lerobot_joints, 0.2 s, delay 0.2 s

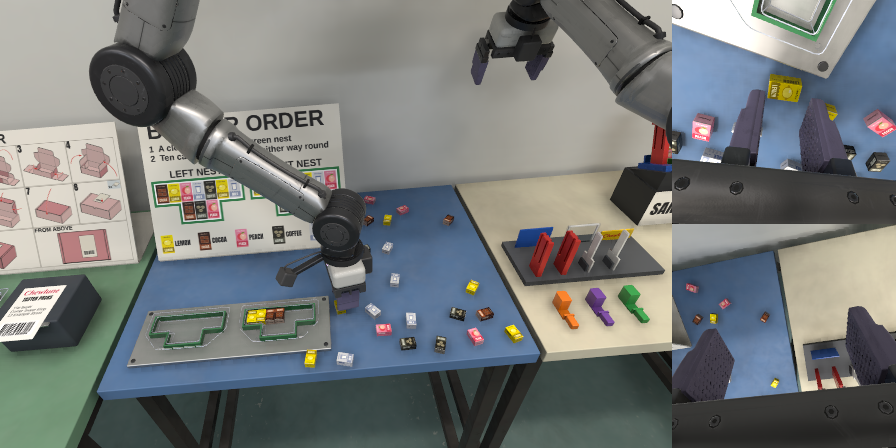R joints -24 3 -23 138 -15 -94 17, 269 -135 324, 37 0 -93, 0 -100 0, 94. L joints 9 38 -108 94 -3 -56 26, 8 198 36, 0 0 -100, 98 18 0, 32. Torso joints 671. Base. Camera -456 207 576, 78 0 -63, -6 -100 -6
{"right_j1.pos": -23.9, "right_j2.pos": 2.7, "right_j3.pos": -23.2, "right_j4.pos": 138.2, "right_j5.pos": -14.8, "right_j6.pos": -94.0, "right_j7.pos": 17.2, "right_grip.pos": 100, "left_j1.pos": 8.6, "left_j2.pos": 37.8, "left_j3.pos": -107.8, "left_j4.pos": 94.3, "left_j5.pos": -3.0, "left_j6.pos": -56.1, "left_j7.pos": 26.0, "left_grip.pos": 34, "t1.pos": 671.5, "forward.pos": 0.0, "left.pos": 0.0, "turn_left.pos": 0.0}

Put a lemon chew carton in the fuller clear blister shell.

{"right_j1.pos": -24.0, "right_j2.pos": 2.7, "right_j3.pos": -23.2, "right_j4.pos": 138.2, "right_j5.pos": -14.8, "right_j6.pos": -94.0, "right_j7.pos": 17.2, "right_grip.pos": 100, "left_j1.pos": 8.2, "left_j2.pos": 37.3, "left_j3.pos": -107.5, "left_j4.pos": 92.9, "left_j5.pos": -3.2, "left_j6.pos": -55.1, "left_j7.pos": 26.5, "left_grip.pos": 34, "t1.pos": 671.4, "forward.pos": 0.0, "left.pos": -0.1, "turn_left.pos": 0.0}
